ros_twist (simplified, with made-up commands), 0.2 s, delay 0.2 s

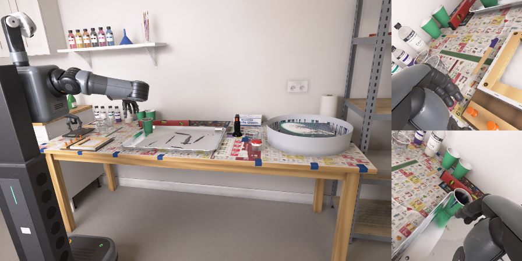R 537 -239 224, 0 2 -100, 100 2 0, 96, tips 17 -13 122, 29 104 124, 6 107 125, -18 107 121. L 599 237 103, -1 -1 -100, -85 53 1, 42, tips 17 -16 124, 26 -73 125, 6 -76 125, -13 -40 67. Base. Camera -928 -974 603, 93 19 -31, 18 -98 -6

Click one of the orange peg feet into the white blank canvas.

right_twist: {linear: {x: 0.000, y: 0.000, z: 0.000}, angular: {x: 0.00, y: 0.00, z: 0.00}}
right_gripper: {position: 0.096}
right_thumb: {thumb_x: 0.000, thumb_y: 0.000, thumb_z: 0.000}
right_index: {index_x: 0.000, index_y: 0.000, index_z: 0.000}
right_middle: {middle_x: 0.000, middle_y: 0.000, middle_z: 0.000}
right_ring: {ring_x: 0.000, ring_y: 0.000, ring_z: 0.000}
left_twist: {linear: {x: 0.021, y: -0.004, z: -0.021}, angular: {x: 0.00, y: -0.04, z: -0.04}}
left_gripper: {position: 0.021}
left_thumb: {thumb_x: -0.003, thumb_y: -0.009, thumb_z: -0.005}
left_index: {index_x: -0.002, index_y: 0.017, index_z: -0.002}
left_middle: {middle_x: 0.000, middle_y: 0.023, middle_z: -0.005}
left_ring: {ring_x: 0.000, ring_y: 0.000, ring_z: 0.000}
cmd_vel: {linear: {x: 0.000, y: 0.000}, angular: {z: 0.00}}
